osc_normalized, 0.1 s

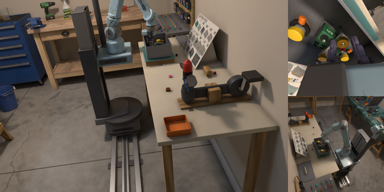R 355 -210 950, -1 1 -100, -81 59 1, 33. Base. Camera 226 -1924 1539, 1 85 -52, 99 -7 -11

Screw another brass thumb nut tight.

[0.005, 0.022, -0.001, 0.008, 0.000, 0.353, 0.08, 0.000, 0.000, 0.000]
